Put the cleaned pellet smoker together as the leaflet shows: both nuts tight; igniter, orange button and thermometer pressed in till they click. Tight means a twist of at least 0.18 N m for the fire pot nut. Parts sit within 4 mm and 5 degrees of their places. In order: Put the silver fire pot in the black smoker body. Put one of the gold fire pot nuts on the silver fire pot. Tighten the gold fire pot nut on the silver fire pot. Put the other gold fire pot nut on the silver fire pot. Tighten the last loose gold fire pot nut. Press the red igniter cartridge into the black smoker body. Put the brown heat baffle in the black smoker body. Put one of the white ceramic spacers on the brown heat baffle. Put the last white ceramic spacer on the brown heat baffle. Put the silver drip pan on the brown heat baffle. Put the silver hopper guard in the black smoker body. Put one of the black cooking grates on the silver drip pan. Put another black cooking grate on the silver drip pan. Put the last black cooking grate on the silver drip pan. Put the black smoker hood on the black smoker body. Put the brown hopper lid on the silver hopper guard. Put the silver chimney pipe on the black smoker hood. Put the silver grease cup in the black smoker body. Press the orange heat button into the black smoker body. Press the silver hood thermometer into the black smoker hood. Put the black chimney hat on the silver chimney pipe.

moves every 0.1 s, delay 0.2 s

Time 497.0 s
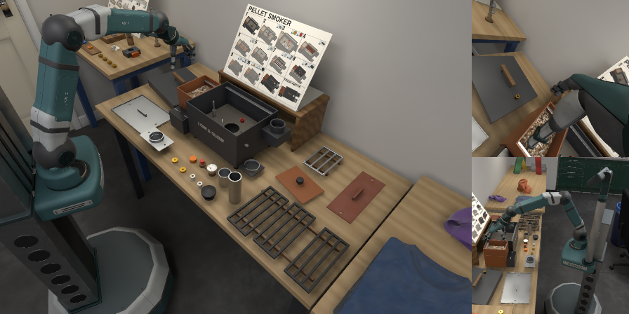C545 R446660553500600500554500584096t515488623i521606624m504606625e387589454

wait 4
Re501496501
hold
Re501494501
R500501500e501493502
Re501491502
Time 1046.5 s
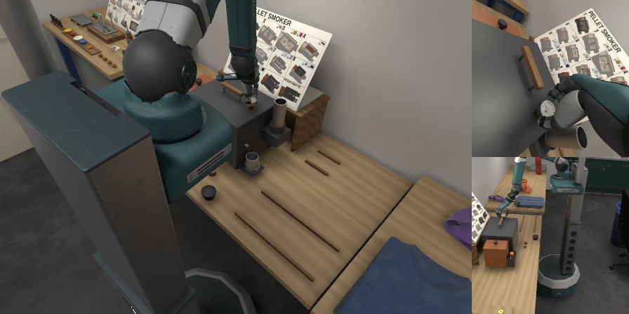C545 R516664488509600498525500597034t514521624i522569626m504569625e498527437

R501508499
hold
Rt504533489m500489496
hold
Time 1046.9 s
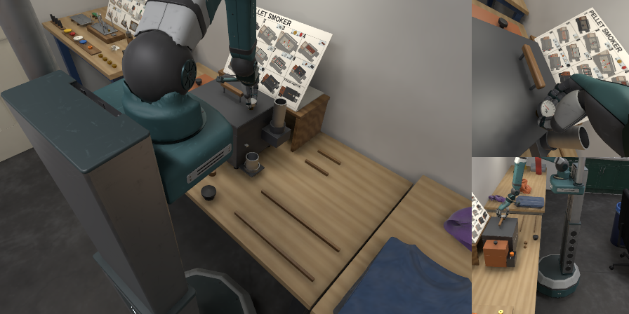C545 R516664488509600498525499597034t514521624i522569625m504569625e499528437

Rt503529492i499481494m500491497
R501505499t501512498i499492498m500496499
R501502499t500499500i500501500m500501500
R501501499t500497500i500503500m501503500
Rt500495500i500504500m501504500
Rt500487500i500515500m500514500
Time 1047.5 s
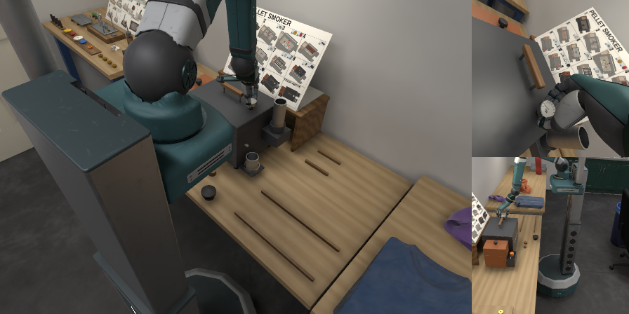C545 R516664488509600498525500597038t514519624i522571626m504571625e499527437

R500499500t501484500i499523499m500519500
R498487497t501488500i499517499m500515500
R494473491501500500500i499507499
R485475477501500501500t500499500i500499500m500502500
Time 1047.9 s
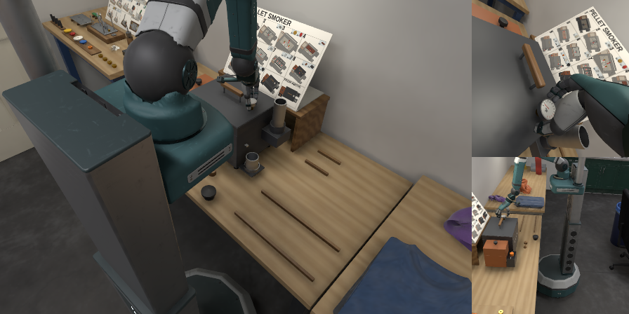C545 R516663488509600498525500597071t515504624i521591625m504588625e498525436

R476487463
R472499457500499502500
R471506456
R471513456500499502500
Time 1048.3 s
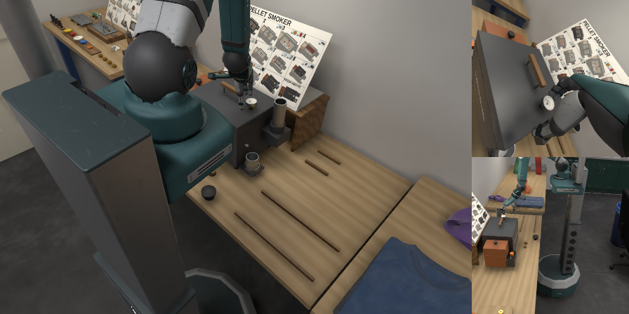C545 R509656476508600499525499597073t515503624i521591625m504590625e495517432

R472518457500499502500
R473522459500498502500
R474527461500498502500
R475530463500498502500
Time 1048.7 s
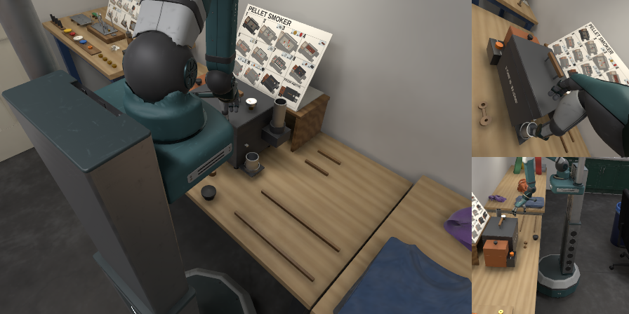C545 R496662457506600500523499597072t515503624i521590625m504590625e493520435

R476532463500498502500
R477535465500498502500
R479538467500498502500
R483542471500499502500
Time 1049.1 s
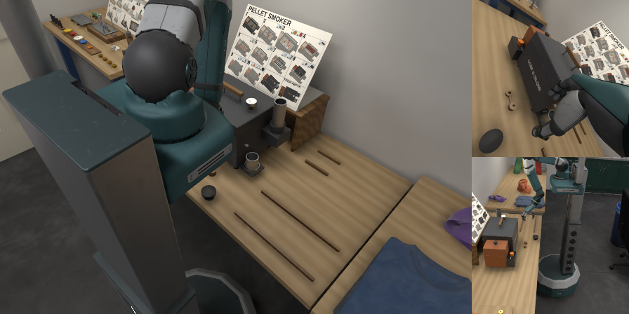C545 R485675441503600500520499598072t515503624i521590625m504590625e490538444

R487546477500499502500
R492547485
R496546493
R498538498
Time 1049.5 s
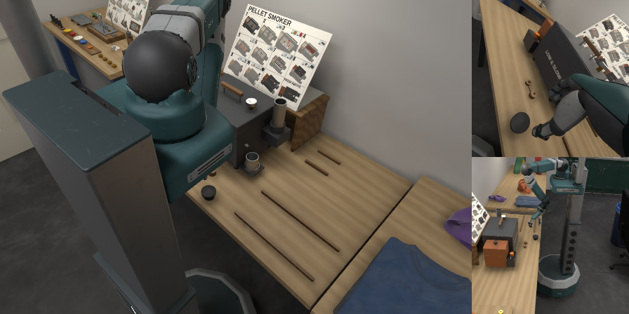C545 R478697429500600500518500598072t515503624i521590625m504590625e486571449

R499528499
R500515500
R500505500
hold
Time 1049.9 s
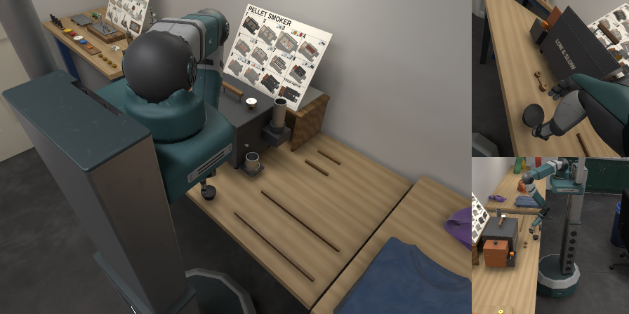C545 R477709428500600500518500598072t515503624i521590625m504590625e485582448

hold
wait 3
R500509500
R499519501499499500500
R499521501
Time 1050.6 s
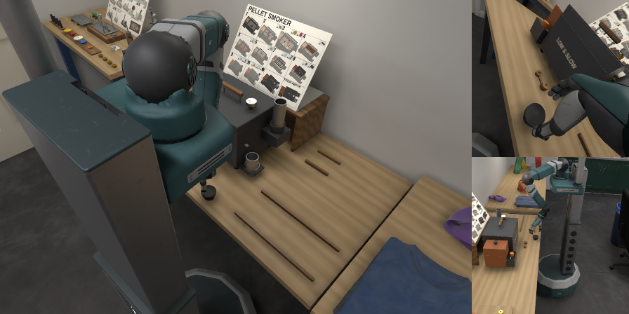C545 R478710429500600500518500598072t515503624i521590625m504590625e485583447

R500518500
R500516500
R500513500
R500507500
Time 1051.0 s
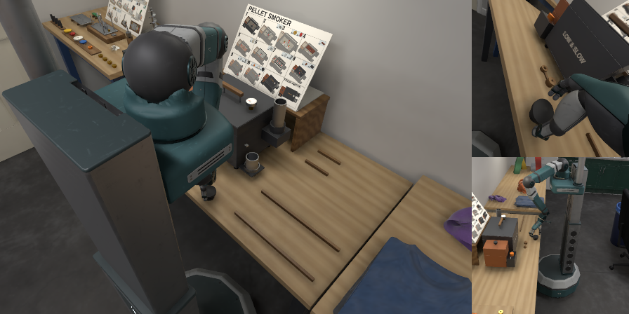C545 R477720429500600499517501599072t515503624i521590625m504590625e484591445

hold
hold
Rt500506500i500494500m500495500
hold
Ri500494500m500495500
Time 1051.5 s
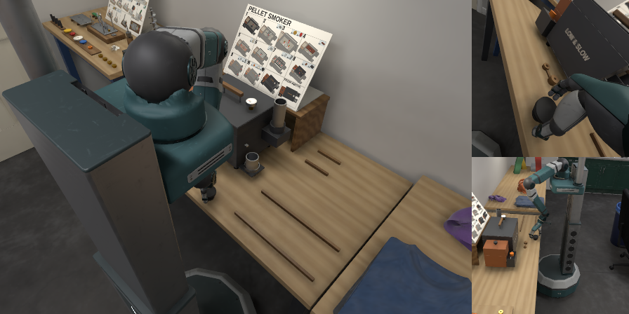C545 R477721429500600499517501599071t515504624i521589625m504590625e484593445

Rt500505500i500494500m500495500
Rt500505500i500495500m500495500
Ri500495500m500495500
Rt500504500i500495500m500495500
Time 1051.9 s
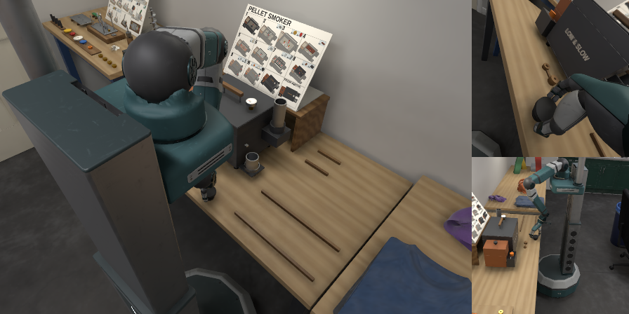C545 R477721429500600499517501599058t515510624i521582625m505584625e484593445

Rt500499500i500499500m500495500
Rm500495500
Rt500505500i500498500m499500500
Rt501514499i499493499m500499499
Rt501521498i499488499m500497499
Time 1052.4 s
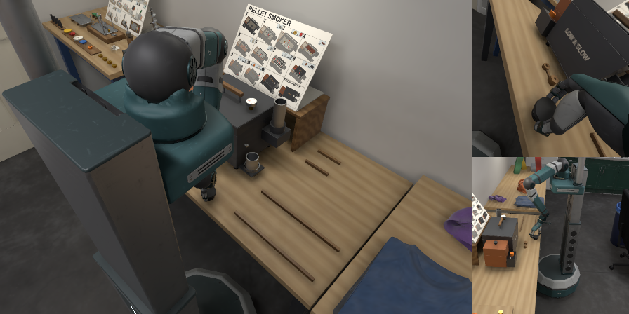C545 R477721429500600499517501599053t515511624i521579625m504578626e484593445

Rt501519497m500494498
Rt501519497i500486498m500492499
hold
hold
R501498500
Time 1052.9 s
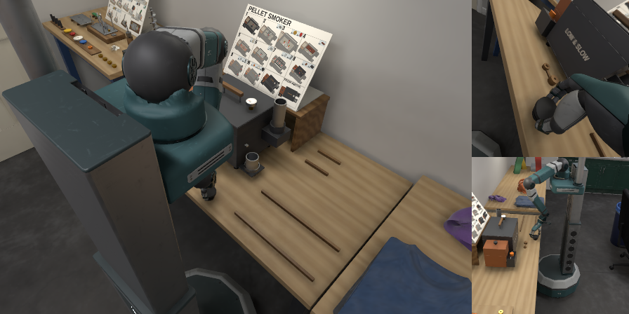C545 R477721429500600499517501599050t515514624i521578626m504579625e484593445

R502483500500501500500
R505467502500502500500
R512458505500504500500
R519456508500507500500
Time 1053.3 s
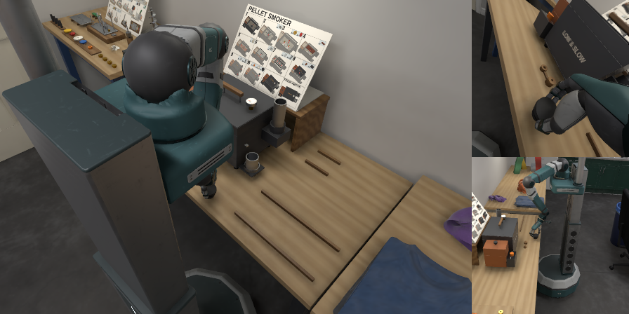C545 R478714429500600500518500598050t515514624i521578625m504578626e485586446

R524457510500509500500
R527458511500510500500
R529459513500509500500
R529461515500509500500
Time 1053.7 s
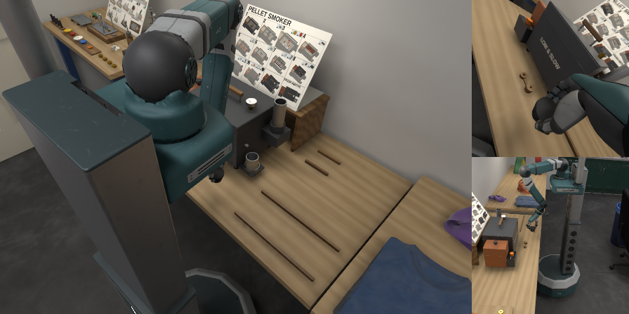C545 R488695433500600500531500595049t515514624i521578625m504578626e496565447

R530462517500508500500
R530463518500507500500
R530464520500506500500
R531465522500506500500
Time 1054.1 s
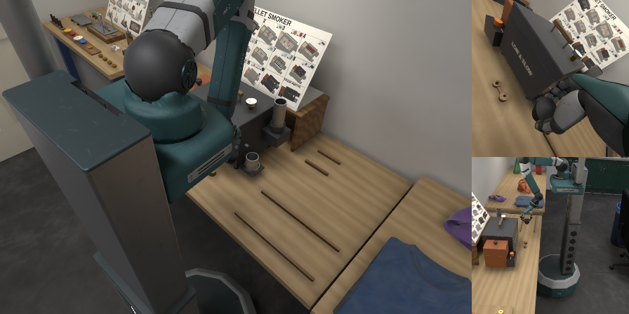C545 R499680439500600500541500591049t515514624i521578625m504578626e503548442

R531467525500505500500
R531469527500504500500
R531471529500503500500
R531472531500503500500
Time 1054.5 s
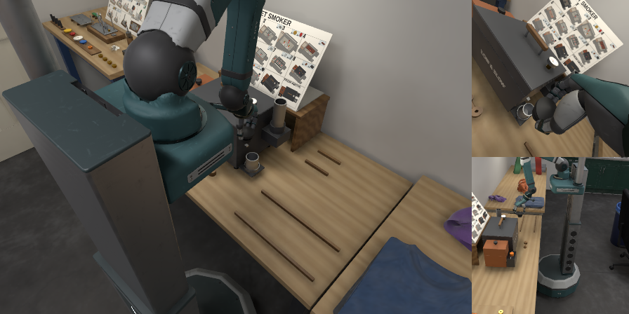C545 R512665450500600500548500588049t515514624i521578625m504578626e507527433

R531473532500503500500
R531474533
R531476534500502499500
R531477534
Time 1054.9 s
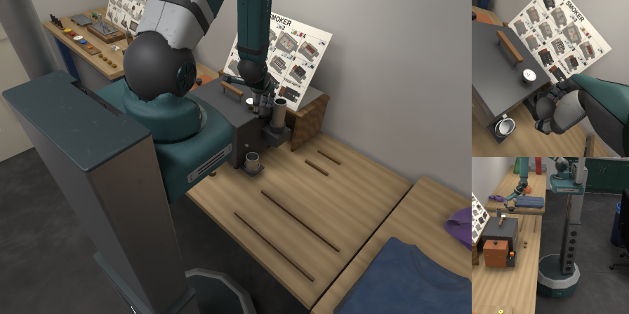C545 R526653463499600500552501585049t515514624i521578625m504578626e506515425

R530482533500502500500
R527490531
R518504521
R509515509
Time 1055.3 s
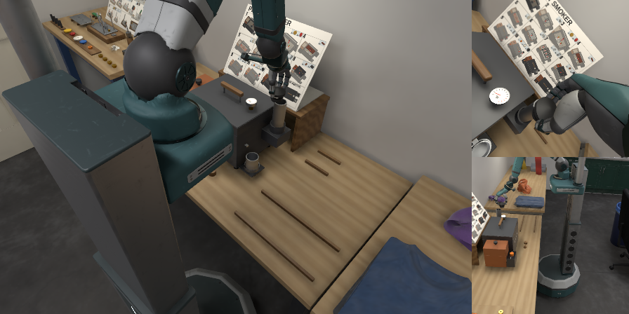C545 R539645478499600499555501584049t515514624i521578625m504578626e506511421

R503512502
hold
R500500499501500500500
hold
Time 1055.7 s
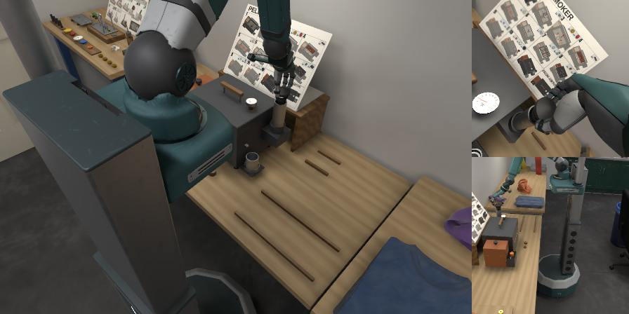C545 R543649482500600499555501584049t515514624i521578625m504578626e509516424

R500500500
hold
hold
R500501500500500500500
R500503501
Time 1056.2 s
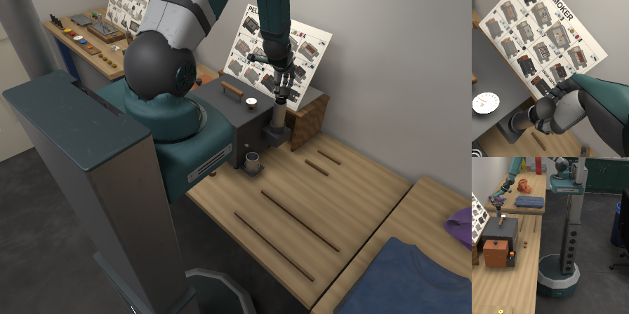C545 R543649482500600500555500584049t515514624i521578625m504578626e509516424

R500505501
R500505500
R500505500
R500505500
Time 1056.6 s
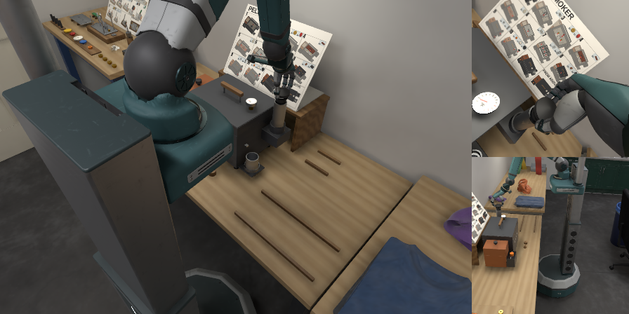C545 R542650482500600500555501584049t515514624i521578625m504578626e509518425

R500506500
R500506500
R500505500
R500505500
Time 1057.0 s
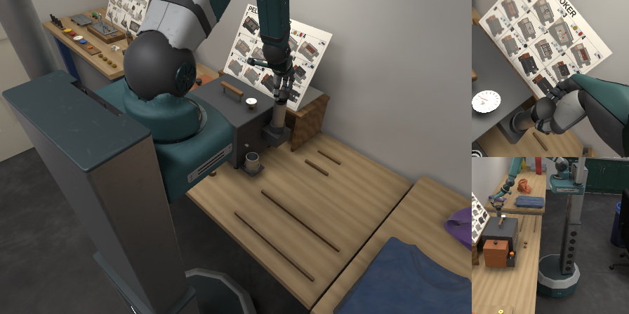C545 R542653482500600500555501584049t515514624i521578625m504578626e510520426

hold
R500501499
hold
hold
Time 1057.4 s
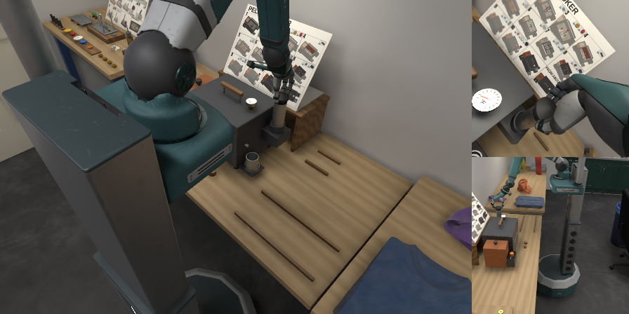C545 R542654482500600500555500584050t515514624i522578625m504578626e511521427

R500501500t500517497i499488498m501494498
Rt500508499i499495499m500497499
Rt500499500i500501500m500501500
Rt500498500i500503500m500503500
Rt500496500i500505500m500505500
Rt500489500i500512500m500512500
Rt501491500m500510500
Rt501494500i500507500m500506500
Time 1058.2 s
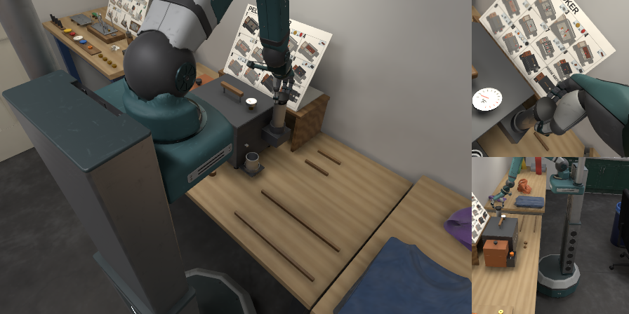C545 R542655482500600500555501584061t514509624i521584625m504584625e511521427

Ri500501500
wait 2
Rt500501500
hold
R500490500
R500477500
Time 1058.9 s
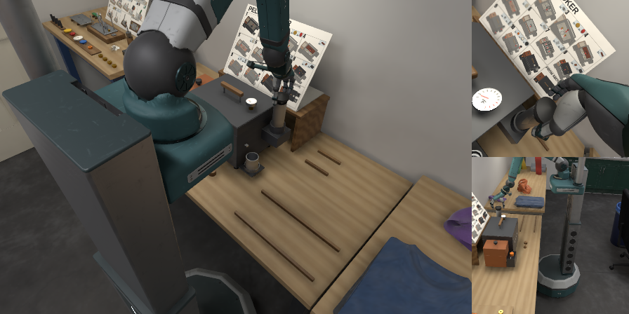C545 R542655482500600500555500584073t515503624i521590625m504590625e511521427

R499469496
R496467491
R491468483
R486472473500501500500
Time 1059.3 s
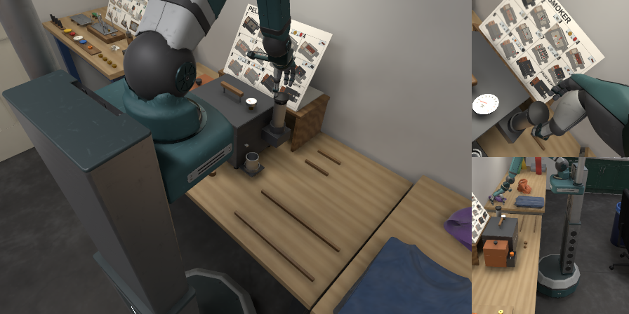C545 R542644481500600500555500584072t515503624i521590625m504590625e508515423

R483475467
R482477465
R485482471
R489487478499501501500
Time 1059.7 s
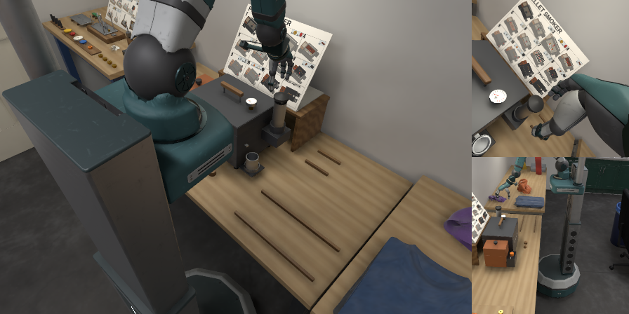C545 R535631468500600500556499583072t515503624i521590625m504590625e501499411

R494493488
R498497496
hold
hold
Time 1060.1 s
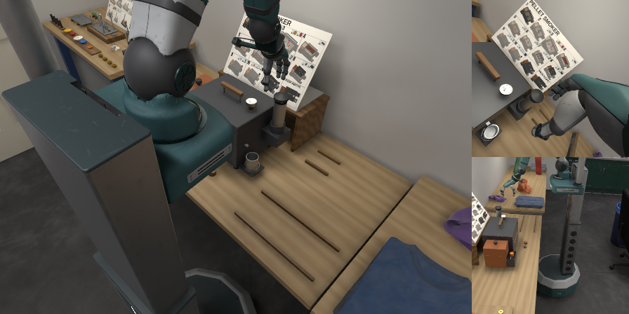C545 R531627462500600500557500583072t515503624i521590625m504590625e498495406

hold
hold
hold
hold
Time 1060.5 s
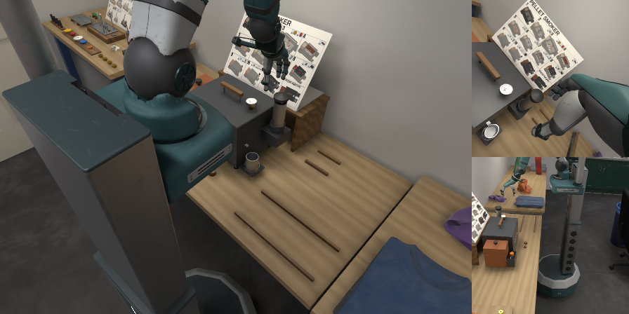C545 R531627462500600500556501583072t515503624i521590625m504590625e498494406

hold
hold
hold
hold
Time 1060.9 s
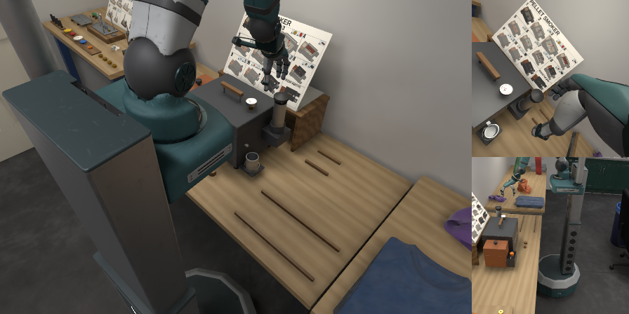C545 R531627462500600499556501583072t515503624i521590625m504590625e498494406

hold
hold
R500500499
done
